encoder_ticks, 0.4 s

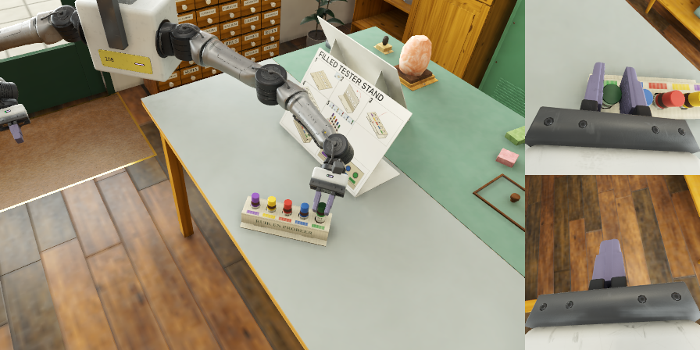R joints 66 67 -79 129 46 -31 -145, 492 -190 64, 63 61 -48, 70 -72 0, 0. L joints 84 72 -94 28 -26 52 -73, 544 818 102, 87 -7 -50, -8 -100 0, 22. Torso joints 237. Base. Camera 1296 854 986, -67 -18 -72, -27 96 1
2801,2810,1153,3517,2572,1695,398,0,3009,2867,974,2366,1755,2637,1223,22,237,0,0,2048

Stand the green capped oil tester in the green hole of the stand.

2800,2810,1153,3517,2572,1695,398,0,2967,2855,992,2345,1787,2636,1194,37,237,0,0,2048
